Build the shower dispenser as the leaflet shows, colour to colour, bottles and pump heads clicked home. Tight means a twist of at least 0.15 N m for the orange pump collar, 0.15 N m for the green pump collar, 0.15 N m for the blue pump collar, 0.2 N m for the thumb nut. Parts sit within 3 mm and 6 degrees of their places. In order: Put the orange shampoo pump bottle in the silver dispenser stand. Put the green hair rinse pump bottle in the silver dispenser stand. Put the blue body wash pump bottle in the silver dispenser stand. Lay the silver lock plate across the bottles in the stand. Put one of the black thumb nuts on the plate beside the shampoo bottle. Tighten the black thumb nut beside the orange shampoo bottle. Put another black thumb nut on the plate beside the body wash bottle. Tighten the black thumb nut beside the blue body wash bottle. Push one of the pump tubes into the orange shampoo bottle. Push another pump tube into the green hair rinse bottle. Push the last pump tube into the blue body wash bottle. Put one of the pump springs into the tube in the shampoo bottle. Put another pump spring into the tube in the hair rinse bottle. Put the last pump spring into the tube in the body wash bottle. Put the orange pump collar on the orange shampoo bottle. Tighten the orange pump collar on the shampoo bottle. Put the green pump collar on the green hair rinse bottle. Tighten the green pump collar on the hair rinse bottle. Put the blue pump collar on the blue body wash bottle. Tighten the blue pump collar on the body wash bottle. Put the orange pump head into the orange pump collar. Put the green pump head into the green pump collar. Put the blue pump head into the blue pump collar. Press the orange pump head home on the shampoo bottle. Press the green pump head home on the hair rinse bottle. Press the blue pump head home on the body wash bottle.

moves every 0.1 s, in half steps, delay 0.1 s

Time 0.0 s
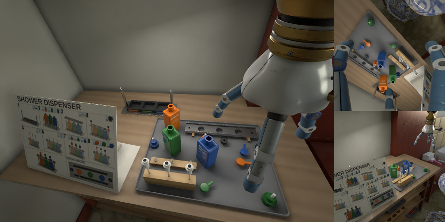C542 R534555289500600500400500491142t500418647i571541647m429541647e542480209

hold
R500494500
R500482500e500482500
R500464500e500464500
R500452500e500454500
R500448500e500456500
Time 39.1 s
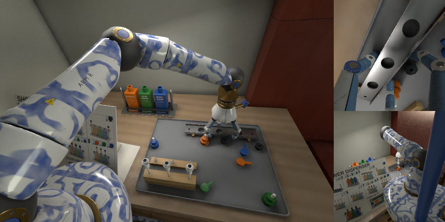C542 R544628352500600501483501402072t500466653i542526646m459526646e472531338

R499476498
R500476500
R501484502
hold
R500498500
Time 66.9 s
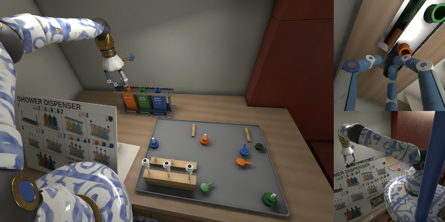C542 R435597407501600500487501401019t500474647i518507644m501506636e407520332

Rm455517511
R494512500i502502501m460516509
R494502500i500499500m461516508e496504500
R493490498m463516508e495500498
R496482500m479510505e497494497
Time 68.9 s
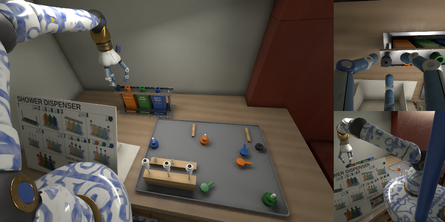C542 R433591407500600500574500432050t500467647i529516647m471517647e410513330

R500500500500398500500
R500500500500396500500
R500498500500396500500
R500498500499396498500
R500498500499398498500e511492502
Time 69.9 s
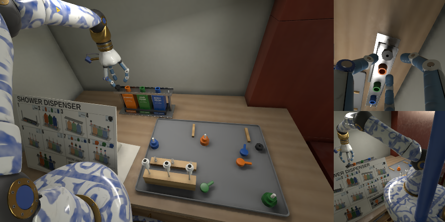C542 R433590407500600500533500594050t500467647i529516647m471517647e418506330

R500498500500396500500e515492501
R500498500500396500500
R500500500500402500500
R502500499500420500500
R500498500500440500500
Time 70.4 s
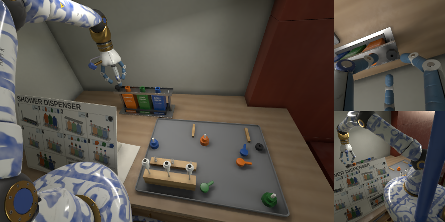C542 R433590407499600501444499583050t500467647i529516647m471517647e423503330

R500498500499468498500
R500500500
R500502500500500500500
hold
R499502498t500504500i497499500m503498500
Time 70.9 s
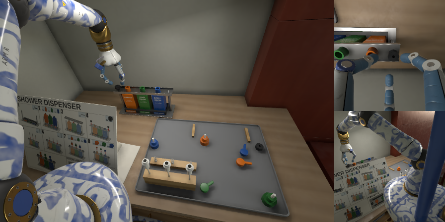C542 R433590407500600501424500565050t500467647i529516647m471517647e425503330

R496512495500500500500t500505500i495498500m505497500
R489524493
R487530494t500504499i495497499m505497499
R489528493t500510497i489493496m511493496
R492518496t500501500i499499500m501500500
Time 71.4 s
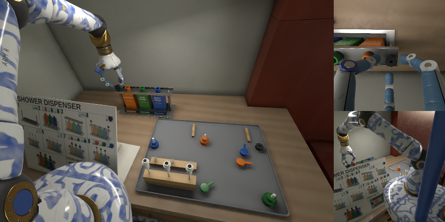C542 R431595406500600500424499565040t500473647i524514647m476514647e424503330

Rt500497501i502501501m498501501
hold
hold
Rt500503500i498499500m502499500
Rt500505500i496498500m505497500
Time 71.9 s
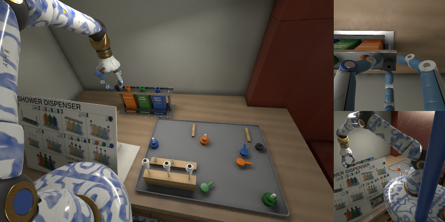C542 R430597406500600501424499565037t500473647i523513646m477513647e423504330

Rt500506500
Rt500505500i496498500m505497500
Rt500505500i496498500m505497500
Rt500506500i496498500m505497500
Rt500500499i496497500m500500499
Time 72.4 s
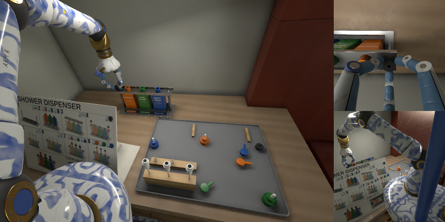C542 R430597406500600501424499565025t500480647i518510647m483510647e423504330

Rt500503498i499499499m503498498
Rt500508496i492495496m511494495
Rt500513495i487493493m516491492
Rt500513495
Ri487493493
hold
Ri487492493m515491492
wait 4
R500500500
R500502500501506502500t500513494i486491492m516490491
R500502500501534502500t500511495i487492493m514491493
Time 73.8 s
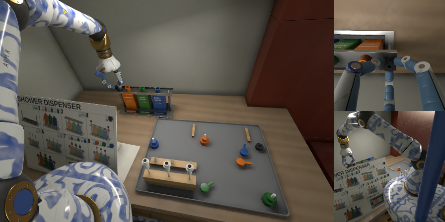C542 R430597406500600501424499565021t500482647i516509646m484509647e423504330

R500504500500566500500t500512494m515491492e480508499
R499504498500596500500t500514494i484491491m517490491
R499502498500612500500t500515493i482490490m518489490
R499502498498620501500t500516492i481490489m519488488
R499502498500622500500t500515493m519488489e470518500
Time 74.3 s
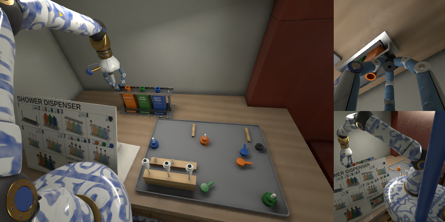C542 R430597406500600501477499597020t500482646i516509646m484509647e419506330

R500502500500622500500
R499502498500622500500
R500502500500622500500
R499502498500622500500e474520499
R499502498500622500500
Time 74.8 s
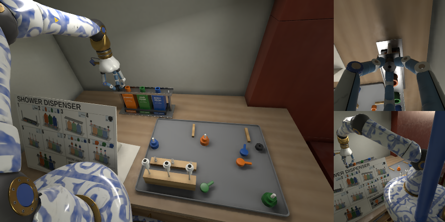C542 R430597406500600500583500556020t500483646i516509646m485509646e413510330

R499502498500620500500
R500502500500620500500
R500502500500622500500
R498502501500622500500e481522501
R499502498500620500500
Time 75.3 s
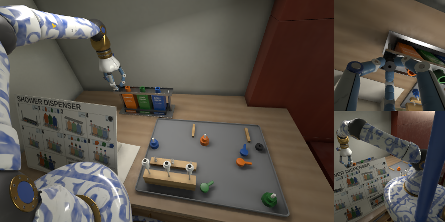C542 R430598406499600500587500451020t500483646i516509646m485509646e408514330

R497500499500620500500
R500502500500620500500e485522501
R500502500500608500500
R500500500500588500500
R499500498498552501500
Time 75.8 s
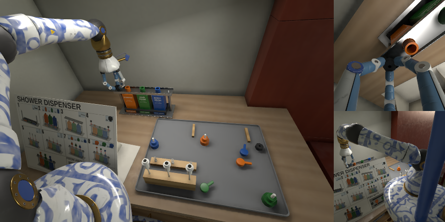C542 R430598406499600500503500400020t500482646i516509646m485509646e404519330

hold
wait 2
Rt500508497i489495495m509494496
R499498498t500501500i499500500m501500500
R499496498t500499500i501500500m499500500
R500494500500494500500t500499500i501501500m499501500
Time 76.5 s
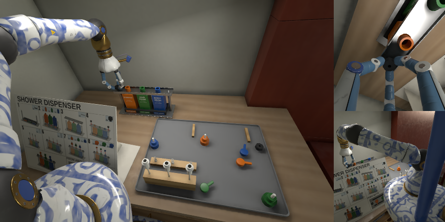C542 R430597406499600499488499401022t500481647i517509647m485509647e404520331

R500494500502466499500t500499499i501501499m498501499
R500494500502434499500t500498499i502501499m498501499
R500496500502408499500t500493499i506504499m494504499e506486498
R502500499500392500500t500494500i507504500m494503500
R502500499500384500500i504503500
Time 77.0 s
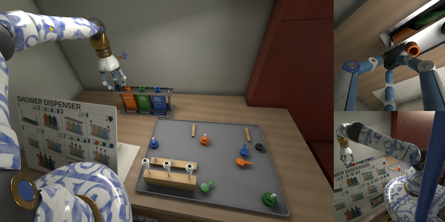C542 R430596406499600500539501408033t500475646i522512646m480512646e405517330

R502498499500382500500i501501500e513484500
R502498499500382500500i499500500
R500500500500382500500
R500500500500384500500
R500500500500384500500e515486499
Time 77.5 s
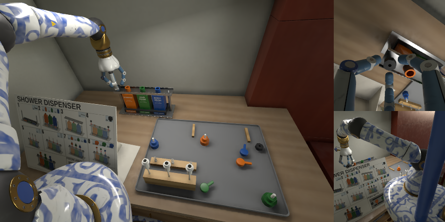C542 R430597406499600500599501490038t500473647i524514646m477513646e409513330

R500500500500382500500
R502500499500382500500
R503498501500384500500
R500498500500384500500e518488502
R500498500500382500500
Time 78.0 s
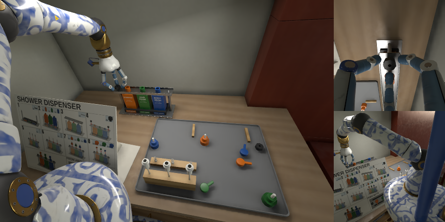C542 R430596406499600500558500582038t500473647i524514646m477513646e414509330

R500500500500382500500
R500500500500384500500
R500500500500384500500
R500500500500384500500e520492501
R500500500500382500500
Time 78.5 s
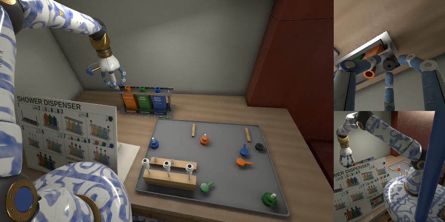C542 R430596406499600500456499590038t500473647i524514646m477513646e420505330

R500500500500382500500
R500498500500384500500
R500498500500384500500
R500500500500382500500e522494501
R500500500500382500500
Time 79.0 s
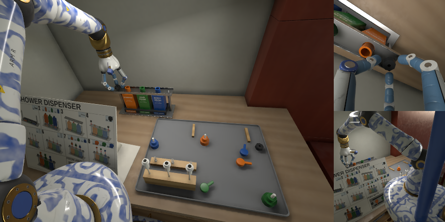C542 R430596406499600500400499505038t500473647i524514646m477513646e427503331

R499500498500384500500
R501500497500384500500
R502500499500386500500
R500500500500396500500
R500500500500416500500e513498500
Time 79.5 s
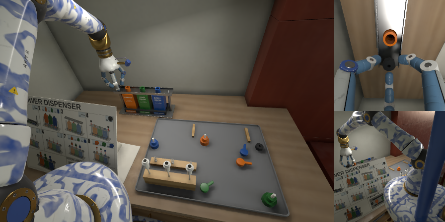C542 R430596406499600500445499416038t500473647i524514646m477513646e433502331

R499498498501450502500
hold
R502500499500498500500
hold
Rt500503500i499499500m502499500
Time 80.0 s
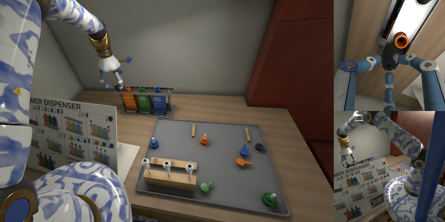C542 R430596405499600500473500404038t500473647i524514646m477513646e436502331

R500502500t500505500i497498500m504498500
R500504500t500505500
R501504502t500505500i497498500m504498500
R500504500t500505500i497498500m504498500
R500504500t500501500i497498500m504498500
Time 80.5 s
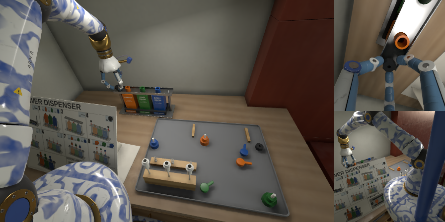C542 R430597406499600500473500404028t500479647i521512646m481511646e435502332

R500502500500504500500t500499500i497498501m504498501
R499502498500532500500i497498500m501499500
R500502500500566500500i496498500m499500500
R500500500500594500500i495498500
R500500500500608500500t500505498i494498497m507496497
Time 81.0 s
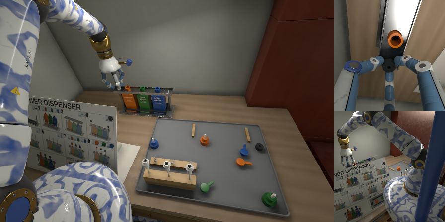C542 R430598406499600500452500412025t500479647i518509647m483510647e434502332

R500500500500616500500t500513494i485492491m517490491
R500500500500618500500t500519490i477488484m525484484e467506497
R500498500500618500500t500519490i476487484m526484483
R500498500500616500500
R500498500498618501500i477488485m524484484
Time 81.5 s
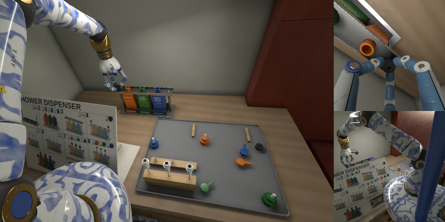C542 R430598406499600501400499507020t500481646i515508646m486510646e427503331

R502496499498618501500
R502496499500616500500m523483484e472510500
R502498499500616500500
R500496500500618500500
R502496499498618501500
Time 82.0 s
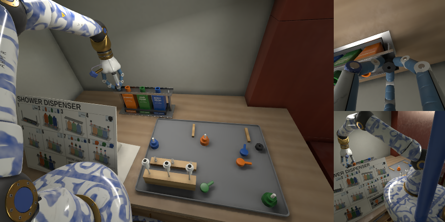C542 R430598406499600500457499590020t500481646i515508646m486510646e421506331

R499496498500618500500e474514499
R499496498500618500500
R499496498500618500500
R499496498500616500500
R499496498500616500500e476516498
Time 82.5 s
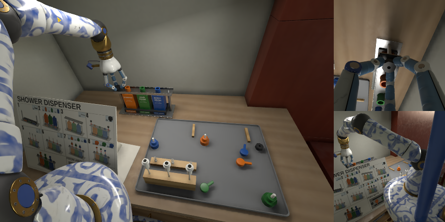C542 R430598406499600500550500586020t500481646i515508646m486510646e415509331

R499496498500618500500
R499496498500618500500
R497496499500616500500
R497496499500616500500m523482483
R497496499502618499500e476518498
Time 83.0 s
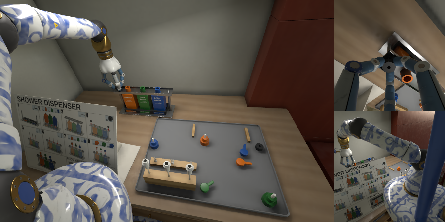C542 R431598406499600499599501488020t500481646i515508646m486510646e410513331

R498496501502618499500
R498496501500618500500
R498496501500618500500
R498496501500614500500e487516499
R498496501502602499500
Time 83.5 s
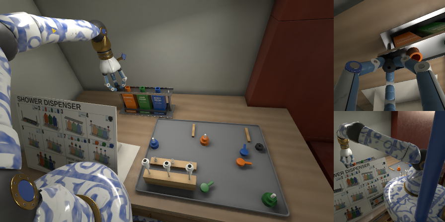C542 R430598406499600499537500407020t500482645i515508646m486510646e406518331

R498496501502584499500
R498496501500552500500
hold
hold
hold
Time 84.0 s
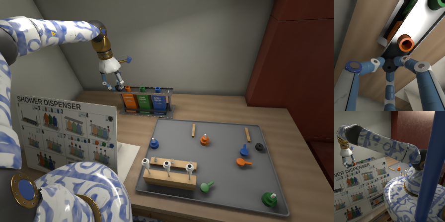C542 R430599406499600500487500401020t500481646i516508646m486510646e404520330

Rt500510496i487494494m512490493
R500494500t500501500i499500500m501500500
R500492500t500499500i501500500m499500500
R500490500500494500500t500499499i501501499m499501499
R500492500500466500500t500498499i501500499m498500499
R502494499500434500500t500497500i501501499m498501500e504492499
R500496500500406500500t500494501i505503500m494503501
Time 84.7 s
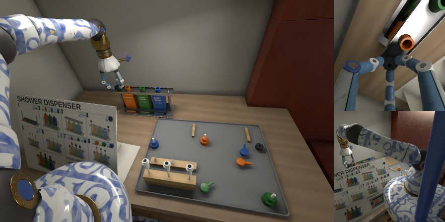C542 R430597406499600500497500400025t500479645i519510646m484511646e404519330

R500498500500390500500t500496501i505504500m494503500
R502500499500384500500m495502500
R502500499500384500500t500499500i501501500e512484498
R502500499500384500500t500499500
R500500500500382500500
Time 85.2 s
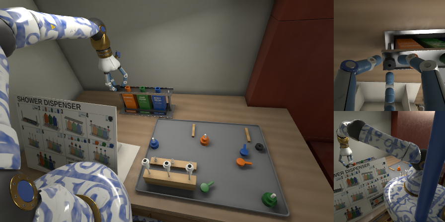C542 R430597406499600500580500440037t500474646i524513646m477514646e407515330

R502498499500382500500e515484499
R502498499500382500500
R500500500500382500500
R500500500500384500500
R501500502500384500500e520486501
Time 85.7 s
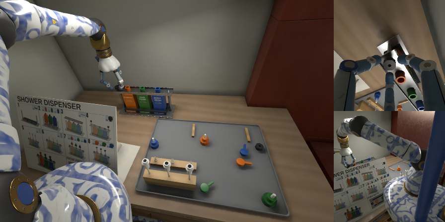C542 R430597406500600500591500541038t500473646i523513646m477514647e411511330

R500500500500382500500
R500498500500382500500
R502498499498384501500e521488499
R500500500498384501500
R500500500500382500500
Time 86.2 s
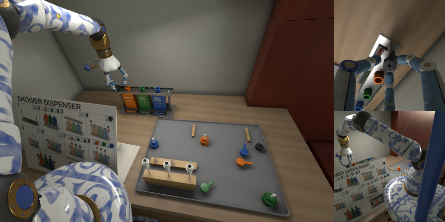C542 R430597406500600500519500598038t500473646i523513646m477514647e417507330

R500500500500382500500
R502498499500384500500e522490501
R500500500500384500500
R497500499500382500500
R500500500500382500500
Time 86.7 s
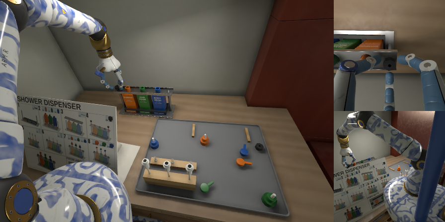C542 R430597406499600500417499556038t500473646i523513646m477514647e423504331

R500498500500382500500
R500500500500384500500e522496501
R499500498500384500500
R500500500500384500500
R502498499500386500500
